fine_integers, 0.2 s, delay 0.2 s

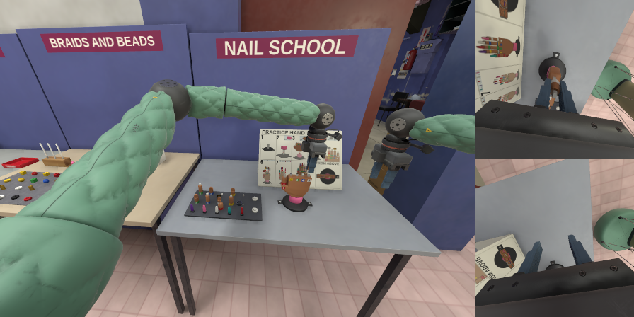R 811 -265 181, 0 0 -100, -97 -25 0, 53. L 809 -31 183, -1 0 -100, -97 -26 1, 16. Camera 145 31 521, 84 32 -44, 35 -94 0
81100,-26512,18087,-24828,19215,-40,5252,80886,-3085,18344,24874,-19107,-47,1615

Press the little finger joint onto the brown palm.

81054,-26520,18117,-24839,19217,-55,5252,80850,-3051,16558,24876,-19103,-32,41
